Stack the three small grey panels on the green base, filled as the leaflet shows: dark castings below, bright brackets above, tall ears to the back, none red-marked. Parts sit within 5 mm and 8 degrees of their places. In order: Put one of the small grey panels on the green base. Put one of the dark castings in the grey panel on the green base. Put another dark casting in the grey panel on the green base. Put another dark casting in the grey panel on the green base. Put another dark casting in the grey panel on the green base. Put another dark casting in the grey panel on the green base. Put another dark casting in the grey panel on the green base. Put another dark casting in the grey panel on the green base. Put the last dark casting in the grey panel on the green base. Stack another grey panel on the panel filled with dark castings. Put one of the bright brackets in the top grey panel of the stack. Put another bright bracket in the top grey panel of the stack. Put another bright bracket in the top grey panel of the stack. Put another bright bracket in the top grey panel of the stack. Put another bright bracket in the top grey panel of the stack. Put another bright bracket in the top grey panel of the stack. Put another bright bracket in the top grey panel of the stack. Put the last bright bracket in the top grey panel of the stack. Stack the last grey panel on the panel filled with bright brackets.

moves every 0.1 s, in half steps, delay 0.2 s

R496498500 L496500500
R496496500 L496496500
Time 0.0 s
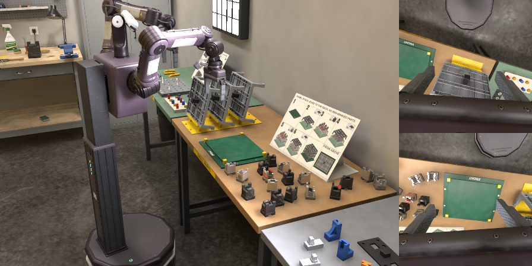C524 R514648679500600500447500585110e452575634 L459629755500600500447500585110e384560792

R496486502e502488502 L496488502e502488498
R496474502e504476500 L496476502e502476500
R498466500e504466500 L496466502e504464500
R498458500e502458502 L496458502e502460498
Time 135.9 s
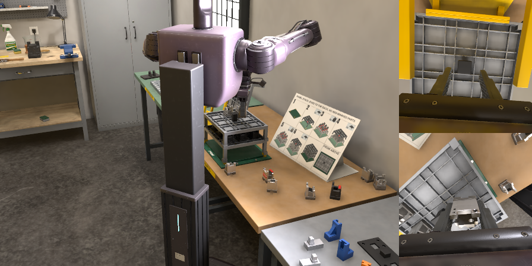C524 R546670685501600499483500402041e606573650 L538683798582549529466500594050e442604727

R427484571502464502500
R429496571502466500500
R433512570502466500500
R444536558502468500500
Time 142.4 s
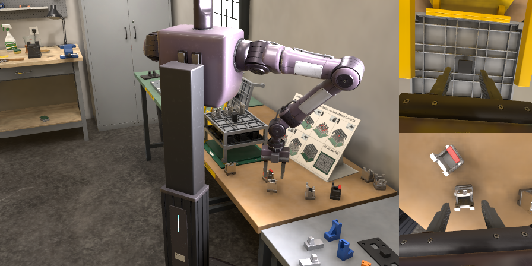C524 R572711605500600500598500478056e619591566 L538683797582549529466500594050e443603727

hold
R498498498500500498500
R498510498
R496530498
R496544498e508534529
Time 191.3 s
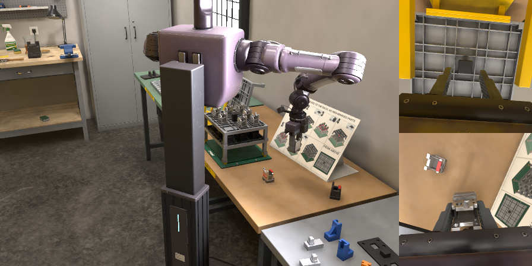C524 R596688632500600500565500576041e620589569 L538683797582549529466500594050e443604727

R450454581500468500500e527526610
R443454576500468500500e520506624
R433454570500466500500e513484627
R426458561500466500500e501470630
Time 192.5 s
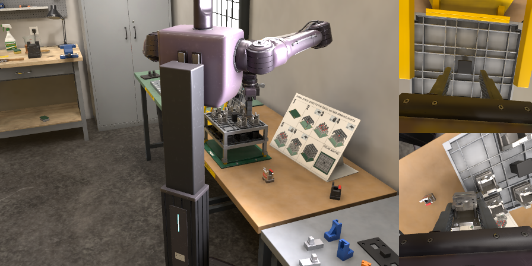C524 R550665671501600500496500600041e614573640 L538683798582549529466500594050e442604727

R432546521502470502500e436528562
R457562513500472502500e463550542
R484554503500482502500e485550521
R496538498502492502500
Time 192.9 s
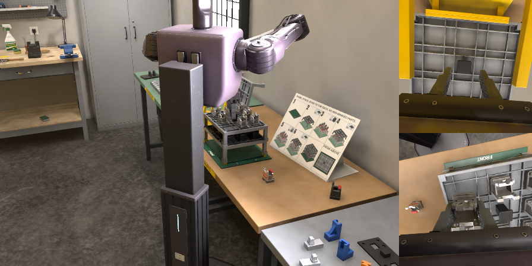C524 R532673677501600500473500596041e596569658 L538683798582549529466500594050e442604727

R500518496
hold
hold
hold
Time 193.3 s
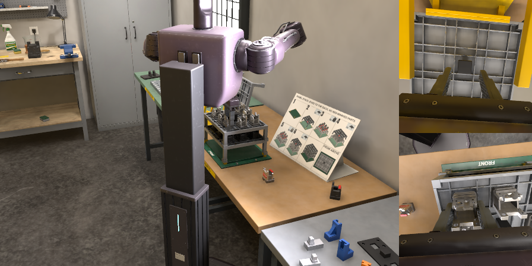C524 R531680677500600500467500594041e594576661 L538683797582549529466500594050e442603727

hold
hold
R504498496
R504496494
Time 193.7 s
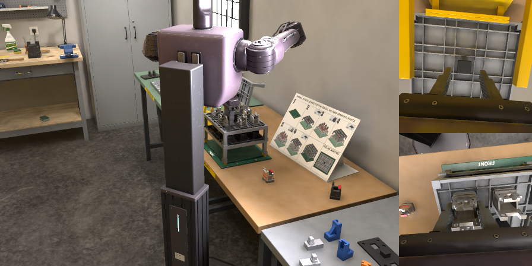C524 R531680677500600500467500594041e594576661 L538683798582549529466500594050e442604727

R502496496
hold
hold
hold
R502512496500498500500
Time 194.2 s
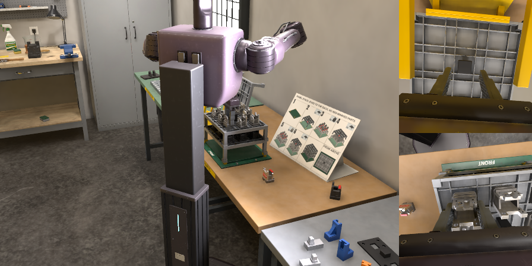C524 R531680677500600500467500594041e594576661 L538683798582549529466500594050e442604727

R502524496500496500500
R502522496
R502516496500500500515
R500508496
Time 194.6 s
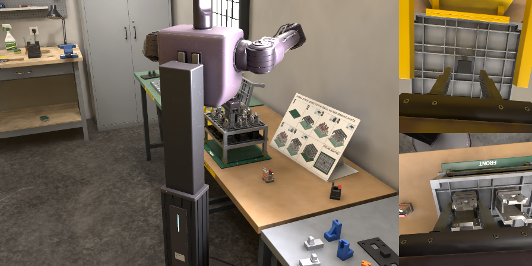C524 R532684677500600500465500594041e594579662 L538683798582549529466500594050e442604727

hold
hold
hold
hold
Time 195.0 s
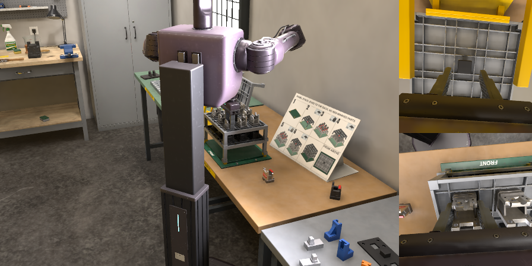C524 R532685677500600500465500594048e593579662 L538683798582549529466500594050e442604727

R502496498
R502478498
R500454496
R500428496502502500500
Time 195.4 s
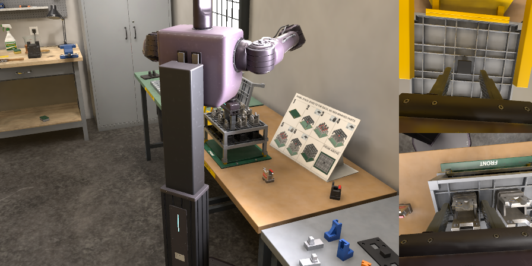C524 R532684677500600500465500594056e593579662 L538683798582549529466500594050e442604727

R506412494502506500500
R527418484500512500500
R554438472498516500500
R579474461498518500500
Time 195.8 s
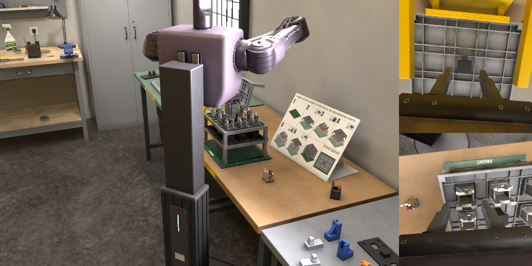C524 R534667676500600501470499595056e598568656 L538683798582549529466500594050e442604727

R593508456500518500540
R597528458500518500540
R595538464500518500540e558520416
R589546464500518500540e548522417
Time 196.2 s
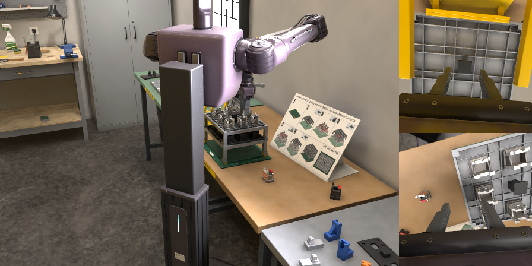C524 R553666668500600501483499599063e614568639 L538683797582549529466500594050e442604727

R583548460500518500533
R574550445500518500500
R567552432500518498500e531546402
R557552424500518498500e523556391
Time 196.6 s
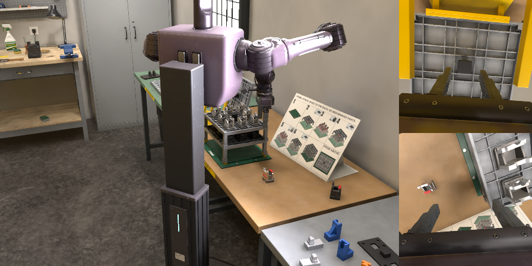C524 R570675661500600501495499600096e622572624 L538683798582549529466500594050e442604727

R548550417500518500500e512556383 Le510504501
R541546421500518500500e498544384
R537540426500516500500e489534395
R526528446500512498500e487518427 Le508504501
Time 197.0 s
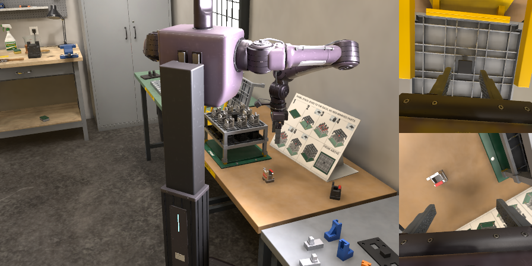C524 R583688642500600500511500599110e627586592 L538683797582549529466500594050e443603727

R514518467500506500500
R507508482
R502504494498502500500
hold
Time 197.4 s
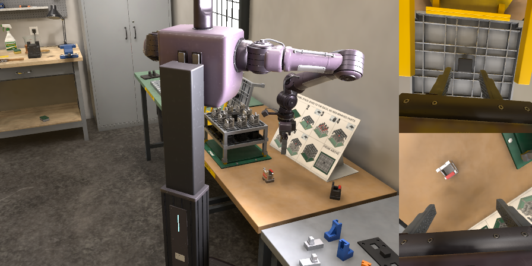C524 R587693634500600500516500599110e624588579 L538683797582549529466500594050e443603727

hold
hold
hold
R496498496
hold
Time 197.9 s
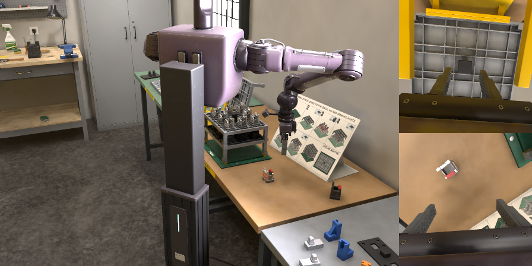C524 R587693634500600500517500599110e624588580 L538683797582549529466500594050e443603727

R496500498
hold
hold
hold
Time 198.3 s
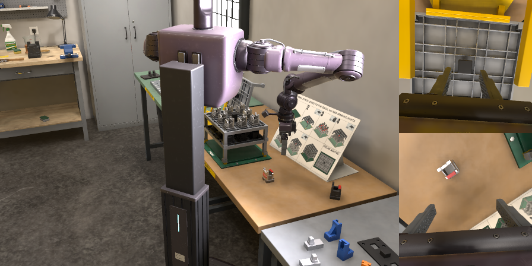C524 R586693634500600500517500599110e624588580 L538683797582549529466500594050e443603727

L524512506
L545526513
L551528512498500500500
L539520511
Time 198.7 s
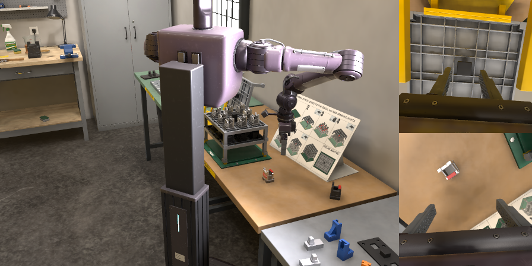C524 R586693634500600500517500599110e624588580 L543686799582549529467500594050e449607726

L522510503
hold
L494496498
L494496498500500500467
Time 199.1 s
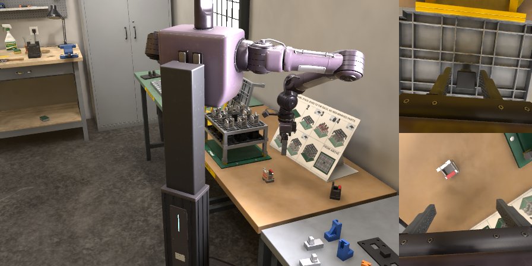C524 R587693634500600500517500599110e624588580 L549689801582549529466501594050e457612725

hold
hold
hold
hold
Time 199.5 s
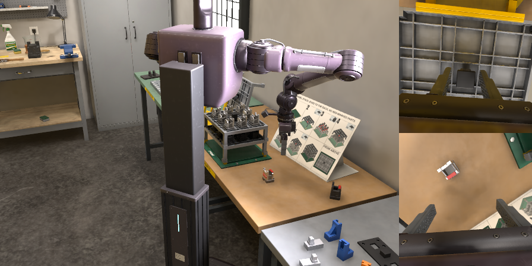C524 R586693634500600500517500599110e624588580 L549689801582549529466501594050e457612725

R498498498
L496494496
L498478498
L502456498
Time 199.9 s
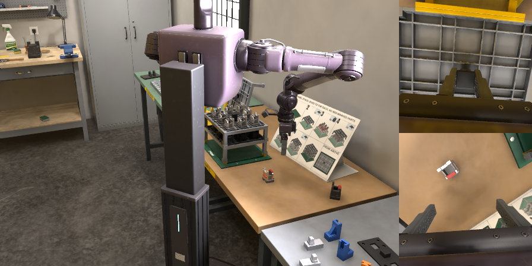C524 R587693634500600500517501599110e624588580 L549689801582549529466501594030e457612725

L504428502500500504500
L504408502497500512500
L506392498495500518500e499408520
L505388492493502522500
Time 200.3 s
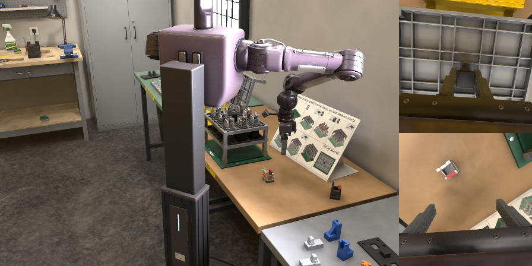C524 R587693634500600499517501599110e624588580 L550680801580553529466500594029e454605727

L497388484492502526500
L486394467490500525500
L473402452490500525500
L462410439490500525500e483418487
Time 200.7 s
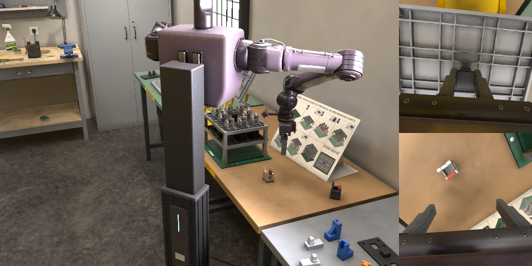C524 R587693634500600499517501599110e624588580 L549655798566571524466500594030e450579730

L455422427490500525500e481424483
L451432419490500525500e479434481
L458444409490500525500e485444481
L467454400490502525500e495450482
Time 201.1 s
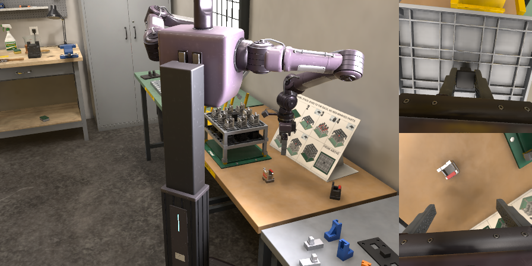C524 R586693634500600499517501599110e624588580 L541641785552583519466500594030e446565727

L477468392490502525500e507458482
L490480389490500525500e521464485
L500494386490500525500e541470491
L508504386490502525500e553474494
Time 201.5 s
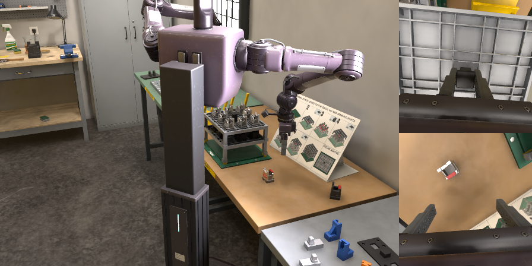C524 R586693634500600499517501599110e624588580 L534633760531594511466500594030e445552722

L512508385490502525500e565478492
L512508387490500525500e571482489
L510506384490500525500e573486487
L506502386490502525500e573488485
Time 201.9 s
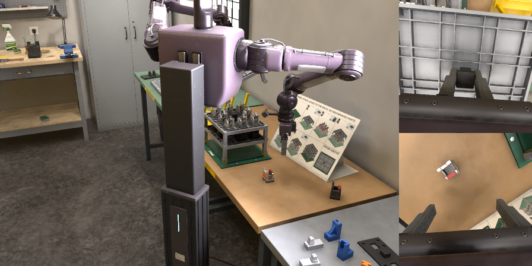C524 R587693634500600499517501599110e624588580 L537635736511599504466500594030e457547720

L502500386490502525500e576488479
L500508388490500525500e580482467
L499532404490500525500e582498472
L497558424490502523500e581524483
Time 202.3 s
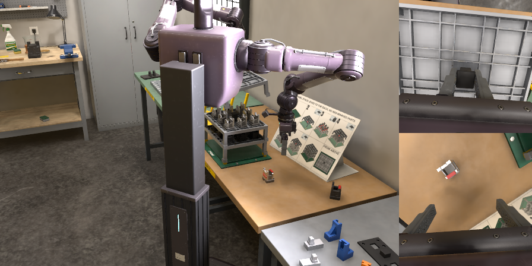C524 R587693634500600500517501599110e624588580 L538636715493600498466500594030e468544717

L497572452493502514500e560540498
L498568476498500504500e536540506
L497550492e522530507
L494532496e516520503
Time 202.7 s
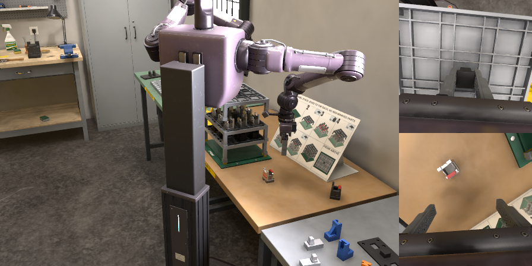C524 R587693634500600500517500599110e624588580 L538652700479598493466500594030e485550714

L496512498
hold
L498494498
hold
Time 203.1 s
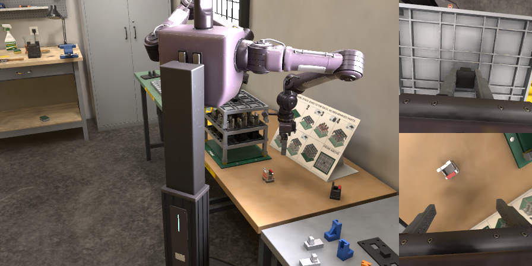C524 R587693634500600500517501599110e624588580 L538657700479598493466500594030e486552715

hold
hold
L496496500
L494496502
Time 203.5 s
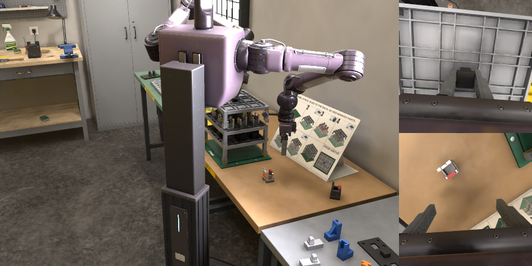C524 R587693634500600500517500599110e624588580 L538657700479598493466500594030e486552715

hold
hold
hold
L500510498500500498500
L500524498500500496500
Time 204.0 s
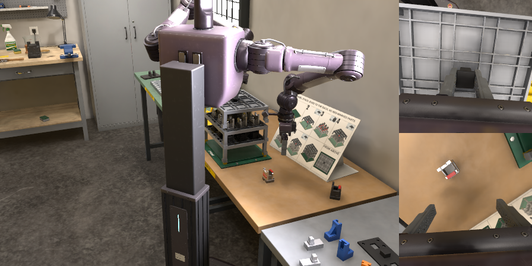C524 R587693634500600500517500599110e624588580 L538657700479598493466500594030e486553715

L498524500
L498518500
L496512498
L496510498502500498520
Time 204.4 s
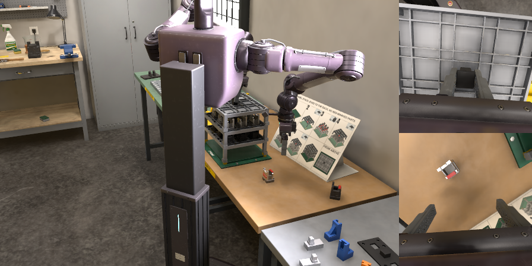C524 R587693634500600500517500599110e624588580 L538662700481598493466501594030e487556716

L496504498
hold
hold
hold
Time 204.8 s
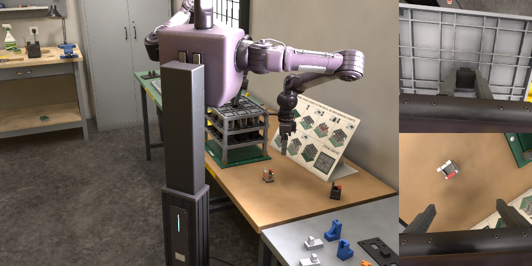C524 R587693634500600500517500599110e624588580 L538664700482598494466500594033e487557717

hold
L496496500
L496478500
L496456500
L487432507e479458491
